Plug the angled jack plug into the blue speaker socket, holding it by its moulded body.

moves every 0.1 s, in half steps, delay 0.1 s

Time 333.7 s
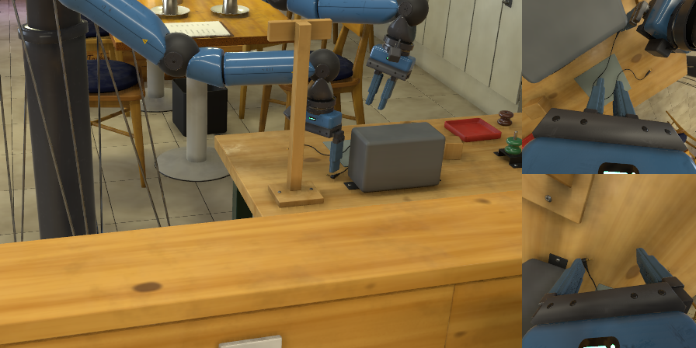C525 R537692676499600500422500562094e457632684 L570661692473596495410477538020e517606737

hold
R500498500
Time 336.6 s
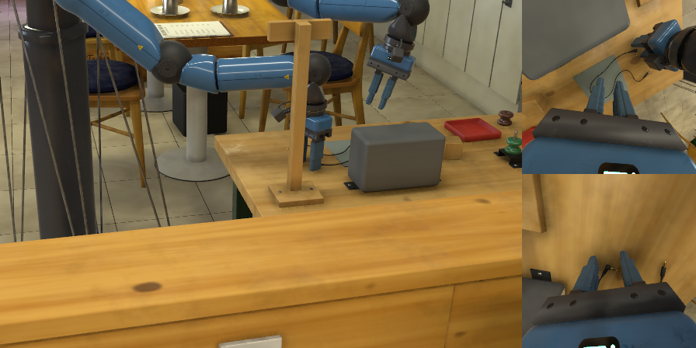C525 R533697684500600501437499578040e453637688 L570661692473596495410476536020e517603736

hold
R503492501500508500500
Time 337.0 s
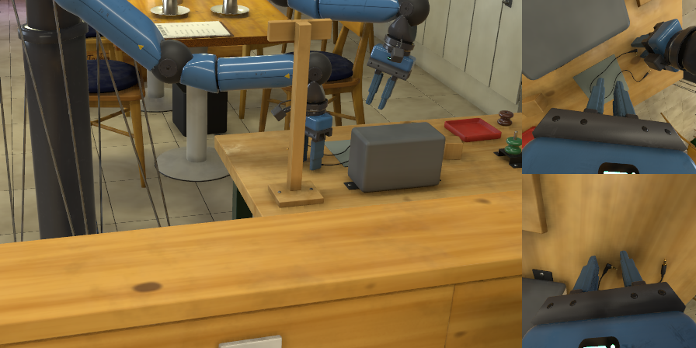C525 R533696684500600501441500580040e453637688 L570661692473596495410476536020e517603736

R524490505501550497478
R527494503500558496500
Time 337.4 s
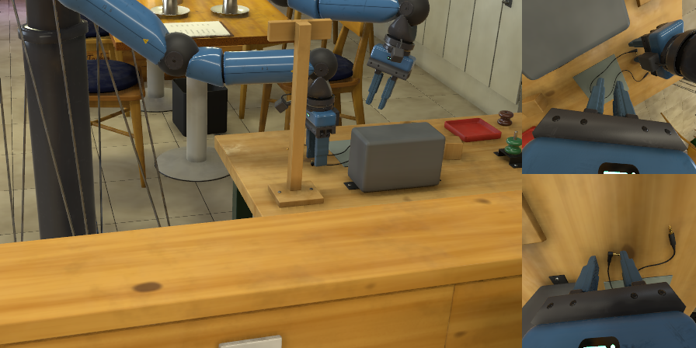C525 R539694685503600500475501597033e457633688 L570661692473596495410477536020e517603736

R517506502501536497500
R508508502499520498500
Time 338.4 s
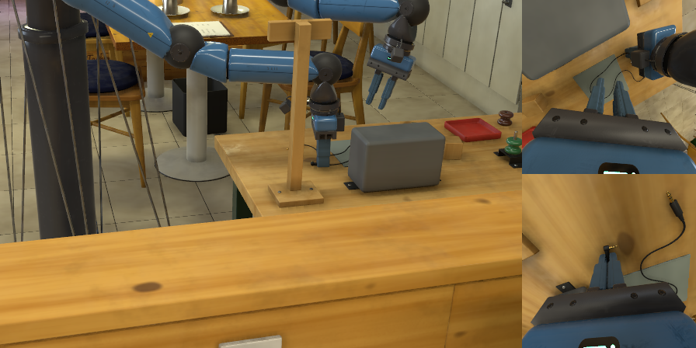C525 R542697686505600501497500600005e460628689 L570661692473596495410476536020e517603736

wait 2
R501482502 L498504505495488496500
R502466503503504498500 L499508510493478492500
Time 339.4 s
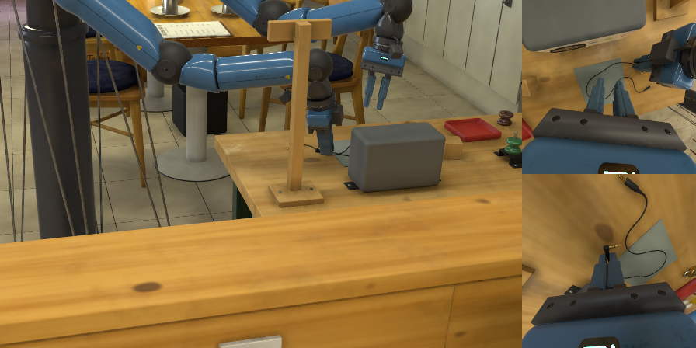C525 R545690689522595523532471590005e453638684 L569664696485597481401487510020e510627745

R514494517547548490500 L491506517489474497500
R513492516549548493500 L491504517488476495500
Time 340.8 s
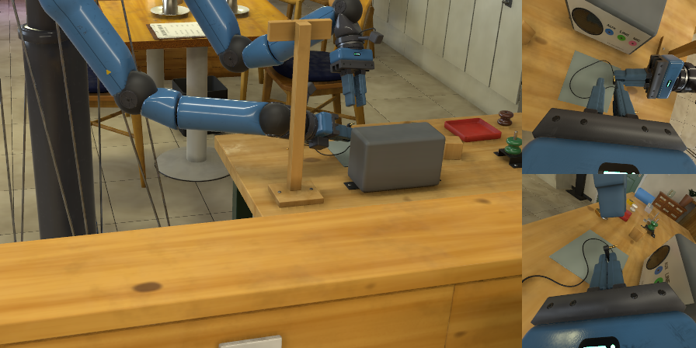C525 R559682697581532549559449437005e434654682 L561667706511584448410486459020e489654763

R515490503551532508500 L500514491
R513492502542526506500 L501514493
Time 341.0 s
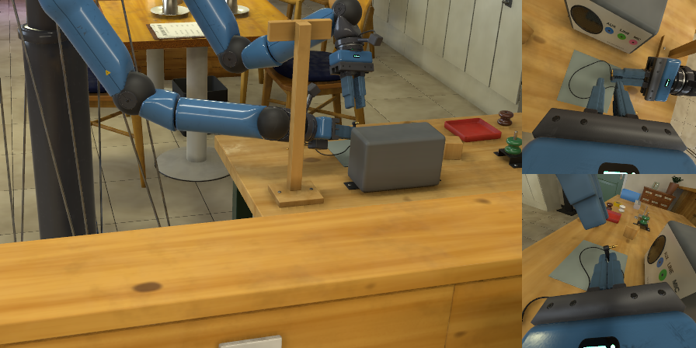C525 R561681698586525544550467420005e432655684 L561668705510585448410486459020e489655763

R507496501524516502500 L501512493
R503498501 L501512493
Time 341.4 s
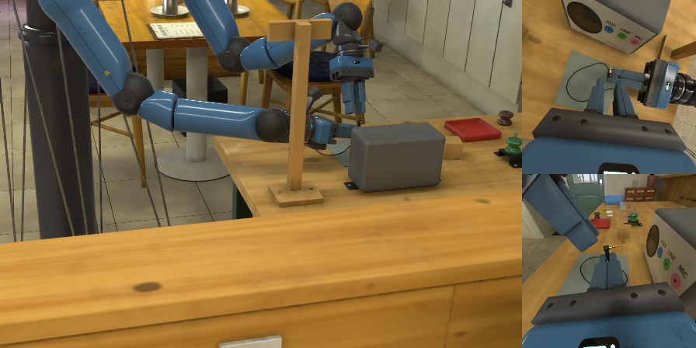C525 R563680698591519537540485409005e431656686 L561671703510585448410486460020e488655762

hold
hold
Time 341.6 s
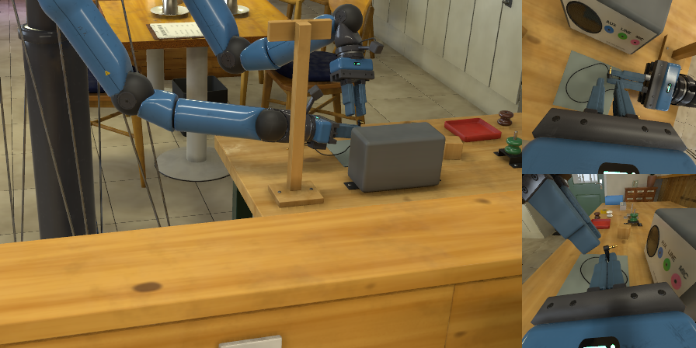C525 R563680698591519537540485410005e432656686 L561671703510585448410486460020e488655762

hold
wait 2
L503508496497498499500
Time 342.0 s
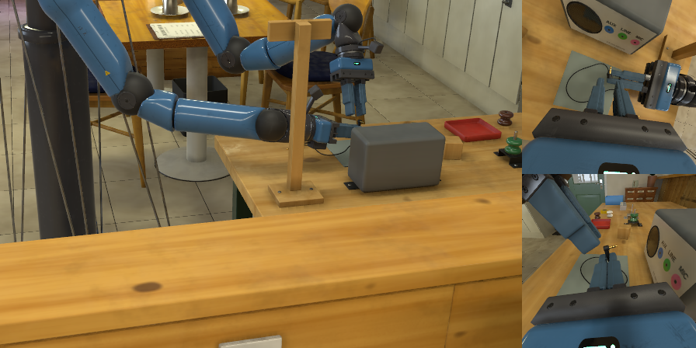C525 R563680698591519537540485410005e432656686 L561671703510585448410486459020e488655762

L502516492496494500500
L502516492497496499500
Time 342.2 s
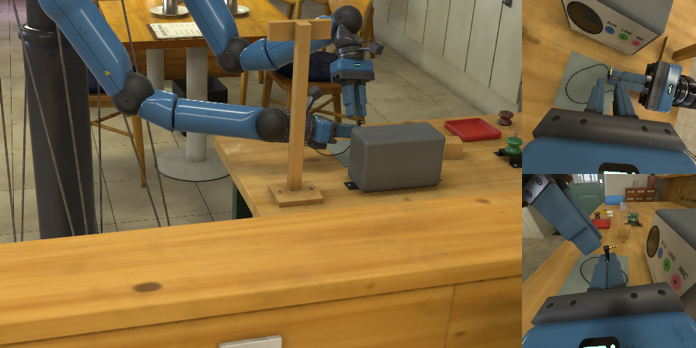C525 R563680698591519537540485410005e432656686 L562673702511584447410486459020e488655763

L502510492
L501508493
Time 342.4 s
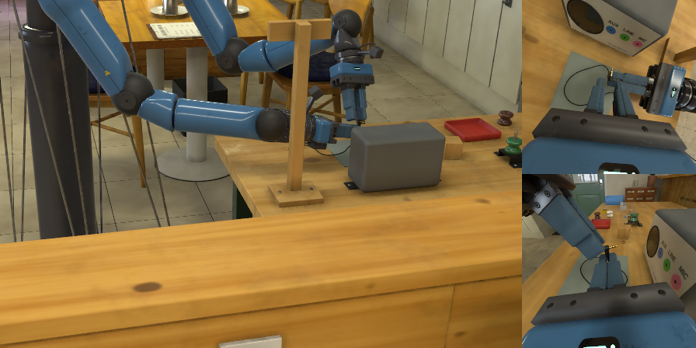C525 R563680698591519537540485410005e432656686 L562674702512583446411486458020e487656763

L502508495
hold
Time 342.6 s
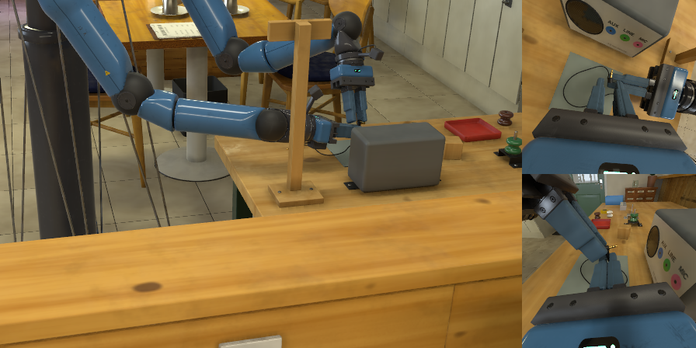C525 R563680698591519537540485410005e432656686 L562675701512583446411486458020e487656762

hold
L500498500500498500480
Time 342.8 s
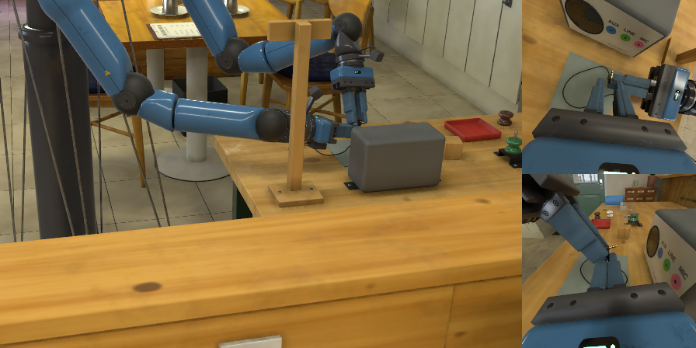C525 R563680698591519537540485410005e432656686 L562676701512583446411486458020e487656762

hold
hold
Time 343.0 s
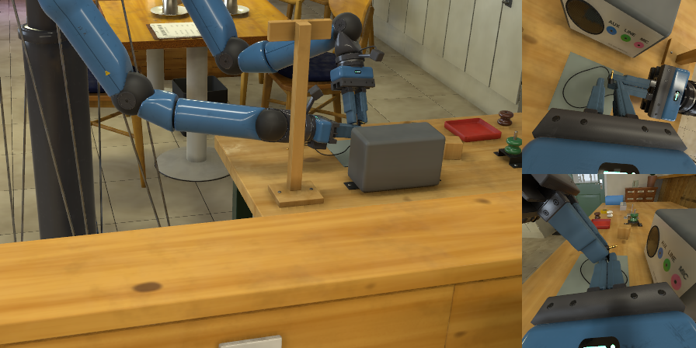C525 R563680698591519537540485410005e432656686 L562676701512583446411486457020e487656762

hold
hold
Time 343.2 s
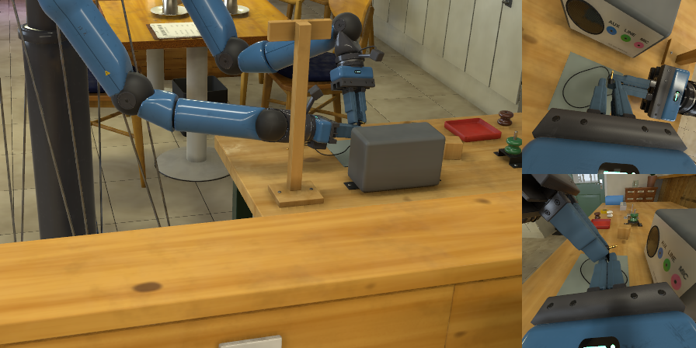C525 R563680698591519537540485410005e432656686 L562676701512583446411485457009e487656762

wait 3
R499498498500500500510
R499498498500500500508
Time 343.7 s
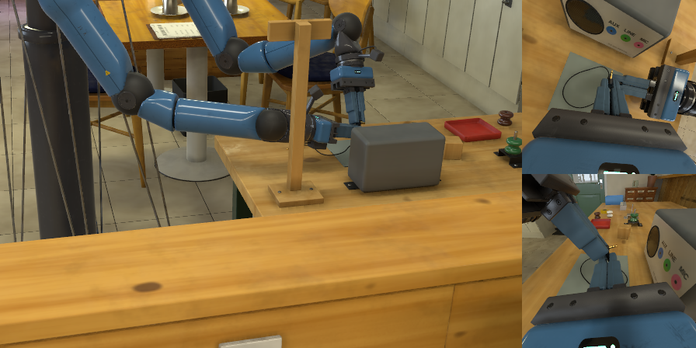C525 R563680698591519537540485410005e432656686 L562676701512583446411485457007e487656762

hold
L498500501
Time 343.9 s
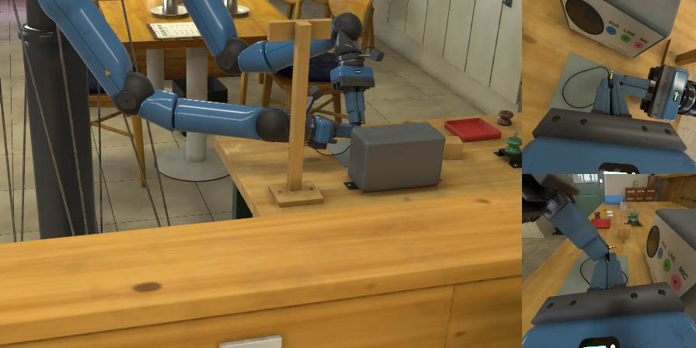C525 R563680698591519537540485410007e432656686 L562676700512583446411485457007e487656762

R498500501
hold
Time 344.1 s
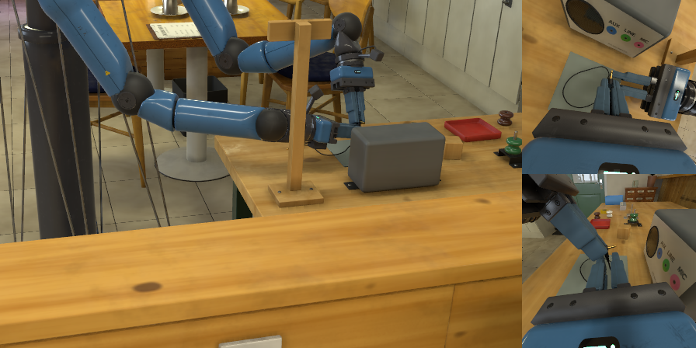C525 R563680698591519537540485410013e432656686 L562676701512583446411486457007e487656762

hold
hold
R492498498
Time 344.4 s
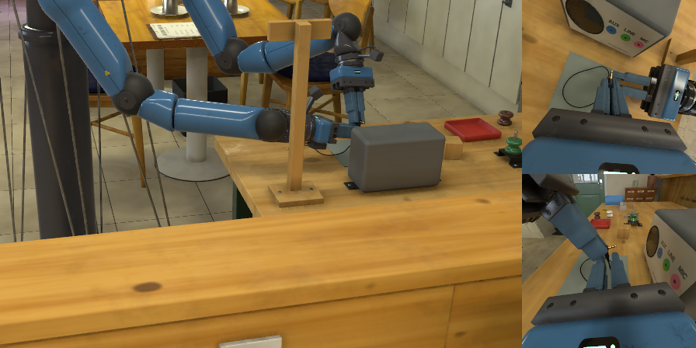C525 R563680698591519537540485410013e431656686 L562676701512584446411486457007e487656762

R480496493
R467492486
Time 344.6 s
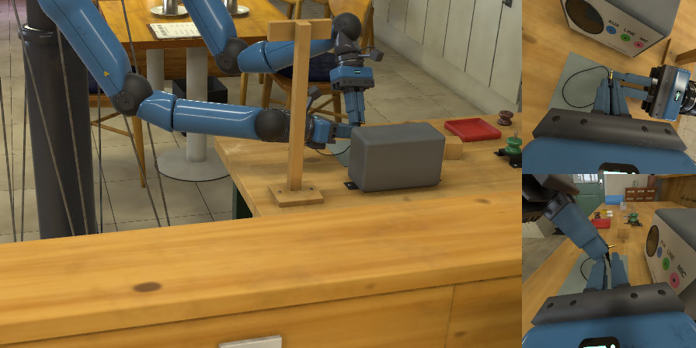C525 R562680697591519537540485410013e431656686 L562676701512583446411485457007e487656762

R461490483 L503502498503504496500
R467496486496500505500 L523514483517514486500
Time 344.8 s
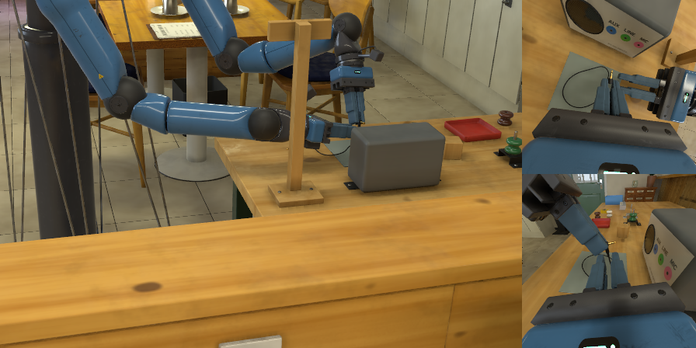C525 R558679696591519537540485410013e427658685 L562676701512584446411486457007e487656762

R479502491490500510500 L542524468531524474500
R490504494 L544524464533526473500
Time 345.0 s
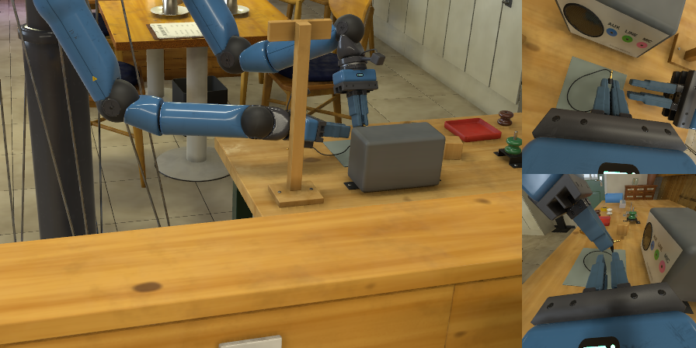C525 R555678695590523536540484410013e423660685 L565678698515587453407496463007e488654760

R494504497 L536518466525520479500
R497500499498500501500 L523510471514510488500
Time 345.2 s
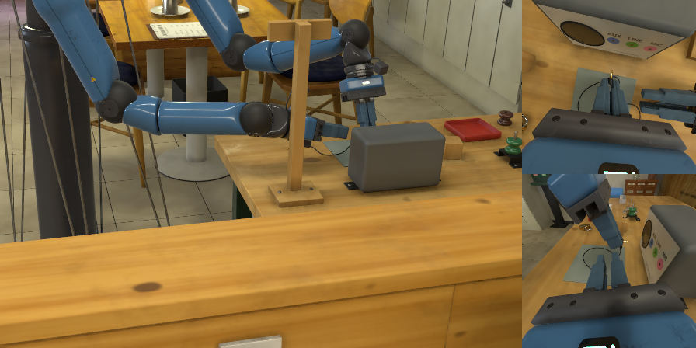C525 R554679694590525536541483410013e422661685 L570680694519590461404508472007e491651755

R498498501 L512504477
L507500484
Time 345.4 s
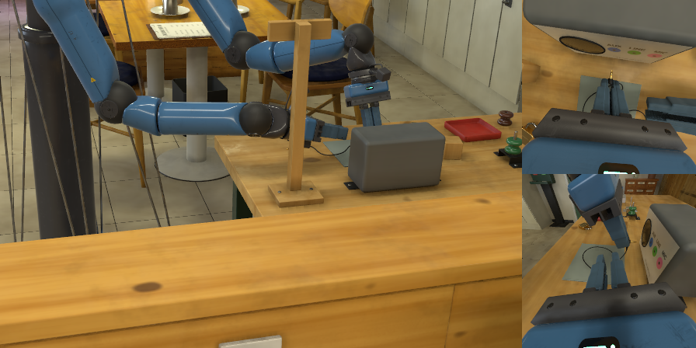C525 R554679694590526536541482410013e422661685 L572681691521591464404513475007e493648752

L503498489
hold
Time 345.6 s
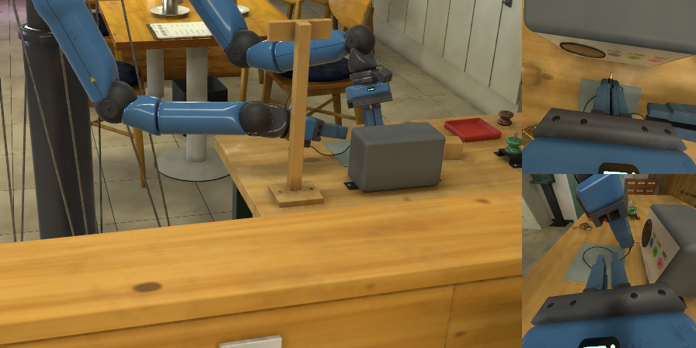C525 R554679694590526536541482410013e422661685 L573681689521591464404513475007e494647751

L501500497
hold
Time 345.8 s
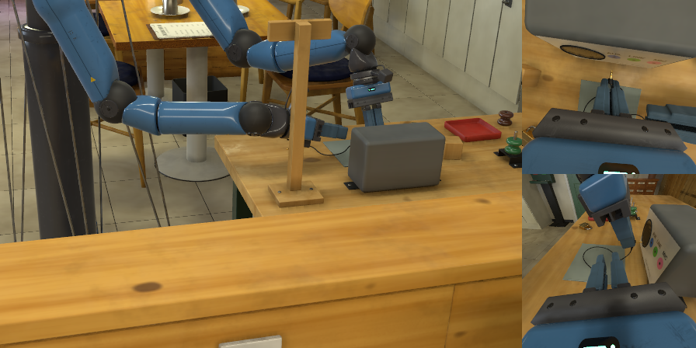C525 R554679694590526536541482410013e422661685 L573681689522591464404513475007e494647750

hold
hold
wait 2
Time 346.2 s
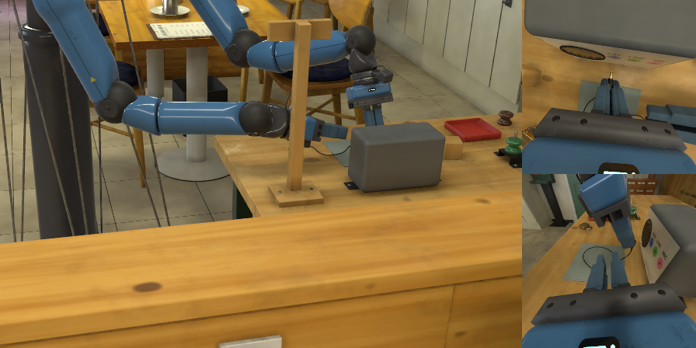C525 R554679694590526536541482410013e422661685 L573681689522591464404513475007e494647750

L501498493
L503498485
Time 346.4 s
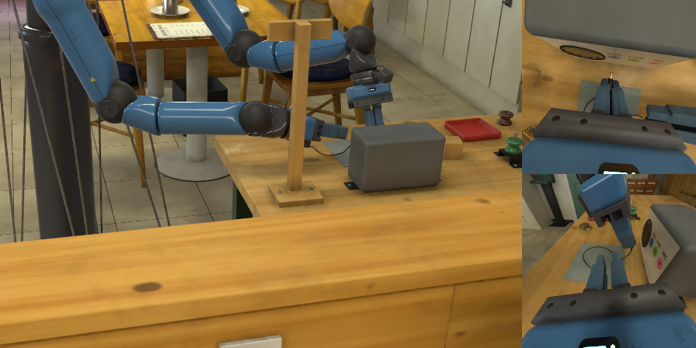C525 R554679694590526536541482410013e422661685 L573681689521591464404513475007e494647750

L505498481
L505498484501498502500
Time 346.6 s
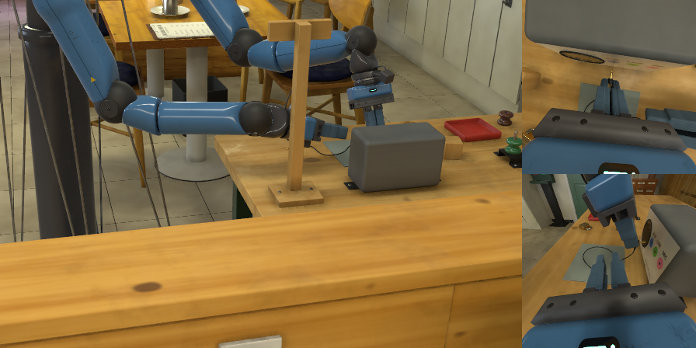C525 R554679694590526536541482410013e422661685 L574681687521591464404513475007e495646749

L503496489
hold
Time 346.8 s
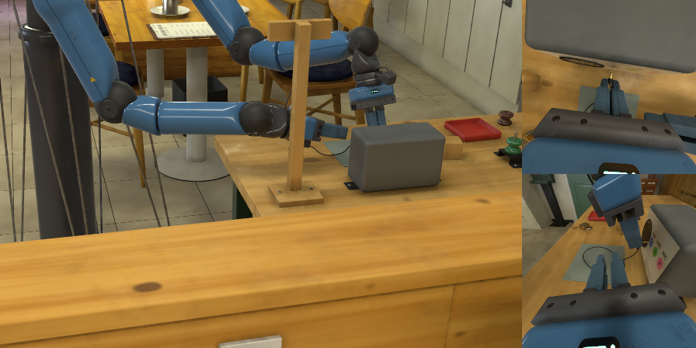C525 R554679694590526536541482410013e422661685 L574681685521591465404512474007e496644748

hold
hold
L499500498
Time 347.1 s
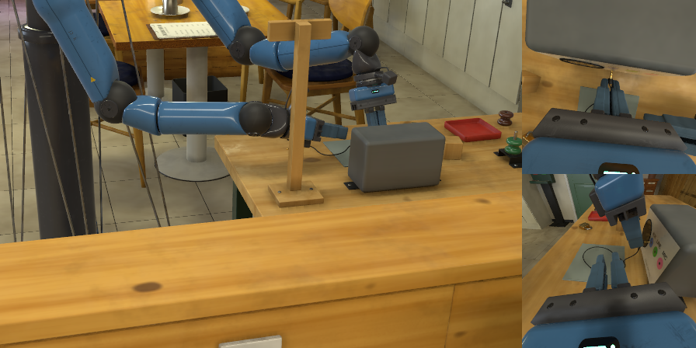C525 R554679694590526536541482410013e422661685 L574681685521591465404512474007e496644748

L501500497
L502500495
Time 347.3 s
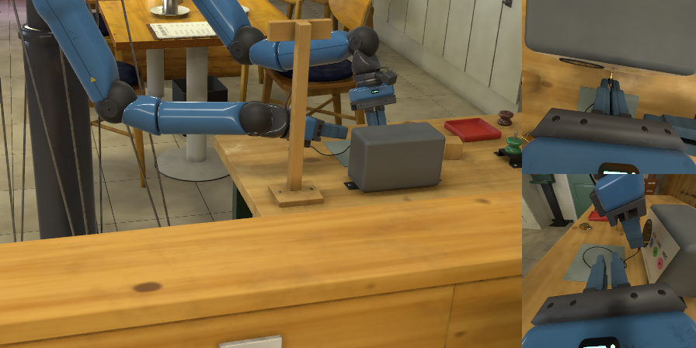C525 R554679694590526536541482410013e422661685 L574681684521591465404512474007e496644748

L502500495
L502500492
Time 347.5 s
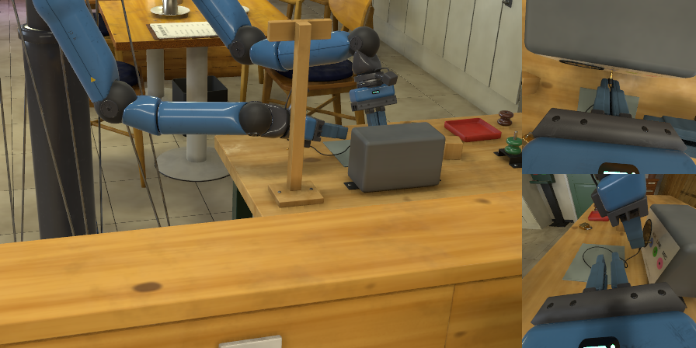C525 R554679694590526536541482410013e422661685 L574681684521591465404512474007e496644747

L502498492
L503498489
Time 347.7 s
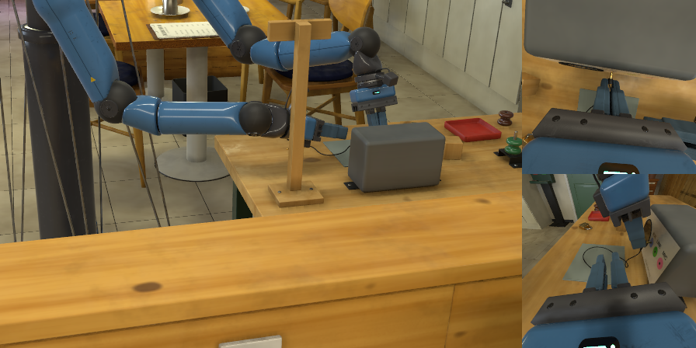C525 R554679694590526536541482410013e422661685 L575681683521591465404512474007e496643747

L504498486
L503498485
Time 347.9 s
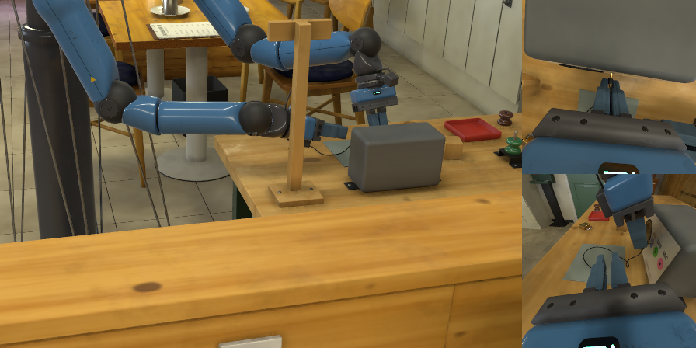C525 R554679694590526536541482410013e422661686 L575681682521591465404512475007e497642746

L504498486
R500500500 L505498484
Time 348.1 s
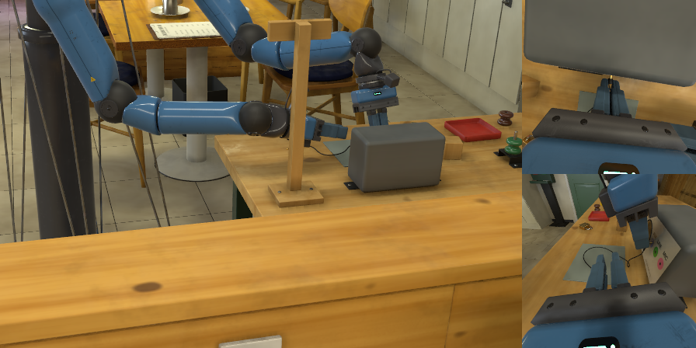C525 R554679694590526536541482410013e422661686 L575681682521591465404512474007e497642746

L505500481
hold
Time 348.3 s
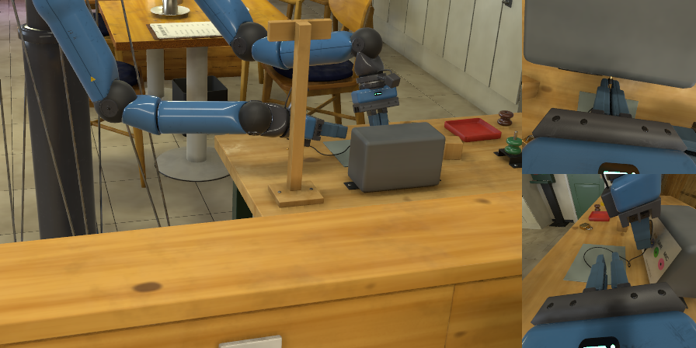C525 R554679695590526536541482410013e422661686 L575681681521592465404512474007e498641745

L503498489
hold
hold
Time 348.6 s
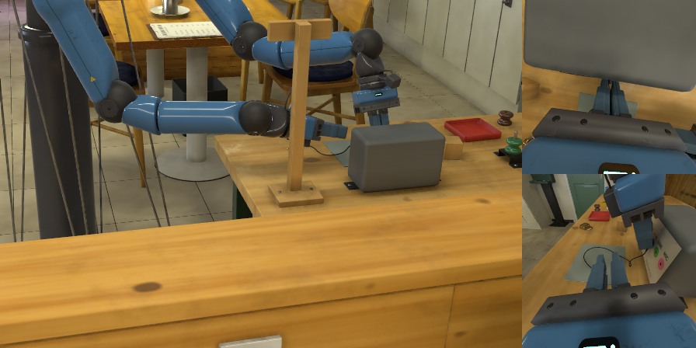C525 R554679694590526536541482410013e422661686 L575681680521592466404512474007e498640744

L502500495
L501500497
R501500497 L498498501
